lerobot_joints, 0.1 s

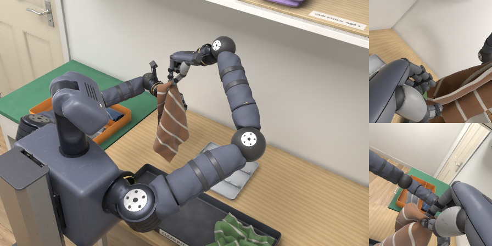R joints 112 28 -77 77 142 -76 -27, 467 3 447, -20 26 -94, 2 97 26, 0, tips 15 38 125, 17 52 126, 6 45 63, -10 43 56, -22 42 51. L joints 63 27 -51 62 143 -83 8, 539 56 260, -80 -60 -4, -60 80 0, 32, tips 15 -24 125, 21 -70 125, 4 -70 125, -12 -71 122, -27 -73 109. Torso joints 621. Camera -426 -714 1183, 63 46 -62, 62 -78 5
{"right_j1.pos": 112.4, "right_j2.pos": 28.1, "right_j3.pos": -77.3, "right_j4.pos": 77.5, "right_j5.pos": 141.9, "right_j6.pos": -76.1, "right_j7.pos": -26.7, "right_grip.pos": 0, "right_thumb_x.pos": 14.8, "right_thumb_y.pos": 38.2, "right_thumb_z.pos": 125.1, "right_index_x.pos": 16.7, "right_index_y.pos": 52.1, "right_index_z.pos": 125.8, "right_middle_x.pos": 6.1, "right_middle_y.pos": 44.7, "right_middle_z.pos": 63.1, "right_ring_x.pos": -10.0, "right_ring_y.pos": 43.3, "right_ring_z.pos": 55.8, "right_little_x.pos": -21.9, "right_little_y.pos": 41.8, "right_little_z.pos": 51.2, "left_j1.pos": 62.6, "left_j2.pos": 27.3, "left_j3.pos": -50.6, "left_j4.pos": 61.7, "left_j5.pos": 143.4, "left_j6.pos": -83.4, "left_j7.pos": 8.2, "left_grip.pos": 33, "left_thumb_x.pos": 15.0, "left_thumb_y.pos": -23.7, "left_thumb_z.pos": 124.7, "left_index_x.pos": 21.1, "left_index_y.pos": -70.3, "left_index_z.pos": 125.2, "left_middle_x.pos": 4.1, "left_middle_y.pos": -70.3, "left_middle_z.pos": 125.1, "left_ring_x.pos": -12.4, "left_ring_y.pos": -70.7, "left_ring_z.pos": 121.7, "left_little_x.pos": -27.4, "left_little_y.pos": -72.6, "left_little_z.pos": 109.3, "t1.pos": 620.7}

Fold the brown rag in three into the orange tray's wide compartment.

{"right_j1.pos": 112.3, "right_j2.pos": 28.1, "right_j3.pos": -77.3, "right_j4.pos": 77.5, "right_j5.pos": 142.0, "right_j6.pos": -76.1, "right_j7.pos": -26.8, "right_grip.pos": 0, "right_thumb_x.pos": 18.7, "right_thumb_y.pos": 73.3, "right_thumb_z.pos": 107.3, "right_index_x.pos": 23.3, "right_index_y.pos": 18.5, "right_index_z.pos": 107.1, "right_middle_x.pos": 6.1, "right_middle_y.pos": 44.7, "right_middle_z.pos": 63.0, "right_ring_x.pos": -10.1, "right_ring_y.pos": 43.5, "right_ring_z.pos": 55.6, "right_little_x.pos": -21.4, "right_little_y.pos": 41.0, "right_little_z.pos": 51.8, "left_j1.pos": 61.1, "left_j2.pos": 28.2, "left_j3.pos": -50.4, "left_j4.pos": 66.4, "left_j5.pos": 143.0, "left_j6.pos": -80.4, "left_j7.pos": 9.5, "left_grip.pos": 33, "left_thumb_x.pos": 15.1, "left_thumb_y.pos": -23.7, "left_thumb_z.pos": 124.7, "left_index_x.pos": 21.1, "left_index_y.pos": -70.5, "left_index_z.pos": 125.2, "left_middle_x.pos": 4.1, "left_middle_y.pos": -69.9, "left_middle_z.pos": 125.1, "left_ring_x.pos": -12.4, "left_ring_y.pos": -70.7, "left_ring_z.pos": 121.7, "left_little_x.pos": -27.0, "left_little_y.pos": -72.5, "left_little_z.pos": 109.3, "t1.pos": 620.8}
